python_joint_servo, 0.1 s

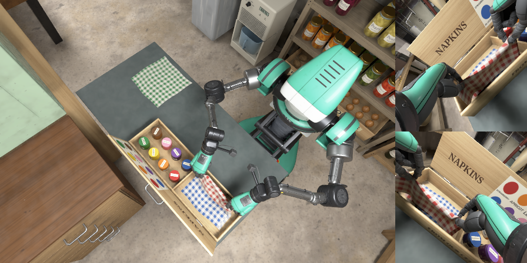R joints 96 31 -53 86 57 -79 35, 690 -87 127, 8 16 -98, 97 20 11, 0, tips 16 39 124, 17 54 125, 6 44 67, -10 42 59, -21 41 53. L joints 104 34 -63 88 60 -78 34, 683 98 129, 10 -3 -99, -96 26 -11, 0, tips 16 -53 121, 16 -67 124, 6 -45 63, -10 -43 56, -22 -42 51. Torso joints 111. Base. Camera 915 39 1264, -29 -24 -93, -73 68 5
right.servo_j([1.675, 0.532, -0.918, 1.500, 0.987, -1.383, 0.613])
right.gripper.move(0.000)
right.move_thumb(0.016, 0.039, 0.124)
right.move_index(0.017, 0.054, 0.125)
right.move_middle(0.006, 0.044, 0.067)
right.move_ring(-0.010, 0.042, 0.059)
right.move_little(-0.021, 0.041, 0.053)
left.servo_j([1.807, 0.593, -1.101, 1.529, 1.049, -1.361, 0.592])
left.gripper.move(0.000)
left.move_thumb(0.016, -0.053, 0.121)
left.move_index(0.016, -0.067, 0.124)
left.move_middle(0.006, -0.045, 0.063)
left.move_ring(-0.010, -0.043, 0.056)
left.move_little(-0.022, -0.042, 0.051)
torso.move(0.111)
base.move(0.000, 0.000, 0.000)

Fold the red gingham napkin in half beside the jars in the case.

right.servo_j([1.667, 0.536, -0.917, 1.506, 0.988, -1.382, 0.617])
right.move_thumb(0.016, 0.043, 0.123)
right.move_index(0.017, 0.050, 0.124)
right.move_middle(0.006, 0.044, 0.066)
right.move_ring(-0.010, 0.042, 0.058)
right.move_little(-0.021, 0.041, 0.054)
left.servo_j([1.799, 0.603, -1.101, 1.551, 1.047, -1.364, 0.603])
left.move_thumb(0.017, -0.060, 0.118)
left.move_index(0.017, -0.057, 0.122)
left.move_ring(-0.010, -0.043, 0.055)
left.move_little(-0.021, -0.041, 0.051)
